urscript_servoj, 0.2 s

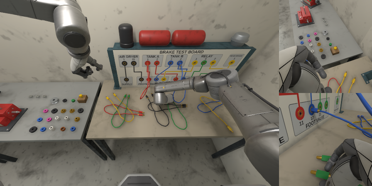R joints 72 33 -102 73 -141 74 -10, 709 -218 6, 51 9 -85, 18 -98 0, 11, tips 16 31 122, 18 71 124, 7 47 80, -11 44 71. L joints 120 68 -107 117 -89 78 -8, 554 202 401, 44 -35 -83, 0 -92 39, 10, tips 17 -32 123, 18 -70 124, 7 -47 80, -11 -43 71. Torso joints 823. Base. Head -1 47. Camera 137 0 700, 68 -1 -74, -1 -100 0
servoj([1.2537, 0.5679, -1.7841, 1.2749, -2.4638, 1.2982, -0.1696]) # right
rq_move(227) # right
set_thumb([0.016, 0.031, 0.122]) # right
set_index([0.018, 0.071, 0.124]) # right
set_middle([0.007, 0.047, 0.080]) # right
set_ring([-0.011, 0.044, 0.071]) # right
servoj([2.0939, 1.1838, -1.8713, 2.0437, -1.5553, 1.3670, -0.1390]) # left
rq_move(230) # left
set_thumb([0.017, -0.032, 0.123]) # left
set_index([0.018, -0.070, 0.124]) # left
set_middle([0.007, -0.047, 0.080]) # left
set_ring([-0.011, -0.043, 0.071]) # left
set_torso([0.823])
set_base([0.000, 0.000, 0.0000])
set_head([-0.0111, 0.8212])

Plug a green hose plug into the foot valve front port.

servoj([1.2471, 0.5615, -1.7849, 1.2653, -2.4699, 1.2927, -0.1664]) # right
set_thumb([0.017, 0.032, 0.122]) # right
set_index([0.018, 0.070, 0.124]) # right
set_middle([0.007, 0.047, 0.079]) # right
servoj([2.0933, 1.1833, -1.8714, 2.0424, -1.5552, 1.3665, -0.1399]) # left
rq_move(229) # left
set_thumb([0.017, -0.031, 0.123]) # left
set_index([0.018, -0.069, 0.124]) # left
set_middle([0.007, -0.047, 0.079]) # left
set_ring([-0.011, -0.044, 0.071]) # left
set_base([0.000, 0.000, 0.0001])
